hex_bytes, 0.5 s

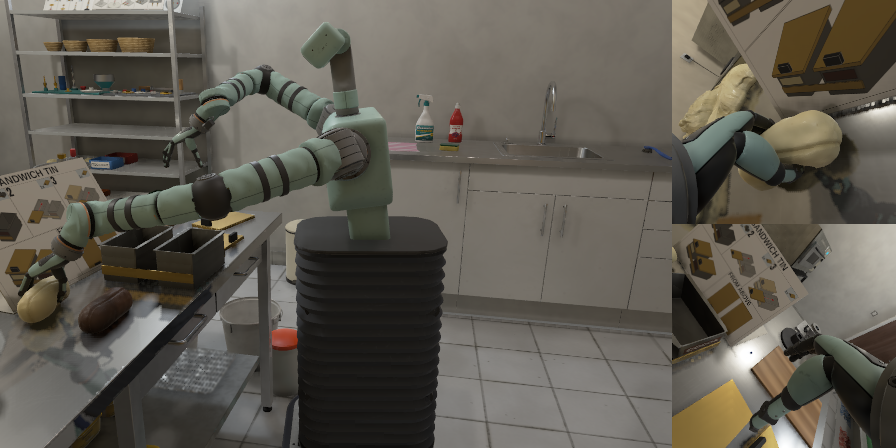R -440 298 1539, 0 100 0, -100 0 -1, 81, tips 13 -10 103, 18 89 104, 3 90 105. L -619 509 1062, 0 100 0, 94 0 35, 35, tips 14 -19 104, 17 -66 105, 4 -67 106. Base. Camera 538, 0 29 96, 100 -2 0

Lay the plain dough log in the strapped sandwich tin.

8027FB7FD800800800000800800800800800800800800800917ADF3BB80A8017E1B717F485781B8007C18077FF7ED80A800800800
